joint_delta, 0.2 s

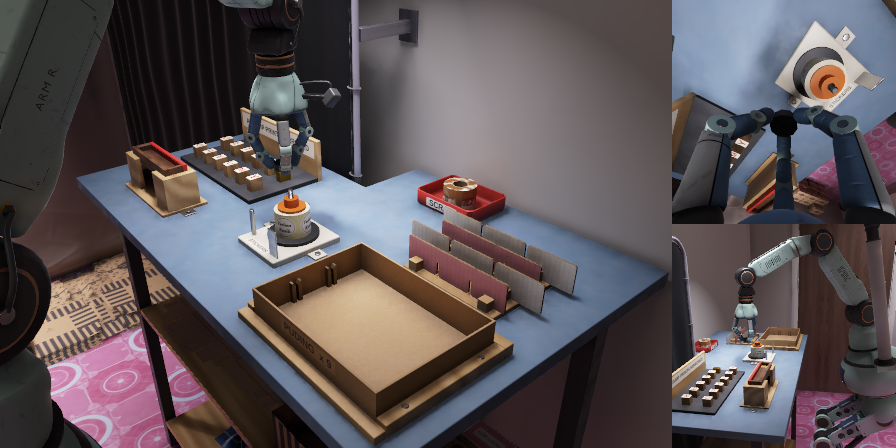R joints -28 20 89 -6 61 -155, 450 235 113, 0 1 -100, -100 -9 0, 26, tips 0 -21 146, 18 10 146, -19 10 146. Torso joints 167. Base. Camera -21 -557 481, 52 71 -47, 80 -60 -3

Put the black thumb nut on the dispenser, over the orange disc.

R533449563506490424485t500511495i485491492m515492492 B500500500
